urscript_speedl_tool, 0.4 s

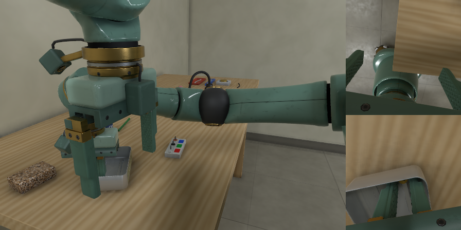R -177 316 449, -1 100 -1, -100 -1 -8, 18. L -68 165 278, 0 100 0, 47 0 88, 110. Camera 332, 0 33 94, 100 1 0

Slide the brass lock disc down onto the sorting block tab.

speedl(in_tool([-0.002, -0.001, 0.000, 0.00, 0.00, 0.00]), a=5) # right
rq_move(232) # right
speedl(in_tool([0.000, 0.000, 0.000, 0.00, 0.00, 0.00]), a=5) # left
rq_move(0) # left
